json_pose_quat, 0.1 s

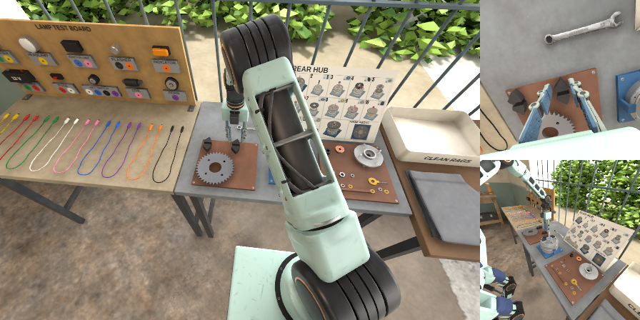R 568 222 44, 0 0 -100, 2 -100 0, 42. Base. Camera -8 143 710, 57 6 -82, 11 -99 0
{"arm": {"position": [0.568, 0.222, 0.044], "rotation": [0.002, -1.000, -0.008, 0.002], "gripper": 0.042}, "base": [0.000, 0.000, 0.000]}

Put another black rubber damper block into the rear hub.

{"arm": {"position": [0.568, 0.222, 0.040], "rotation": [0.002, -1.000, -0.008, 0.001]}}
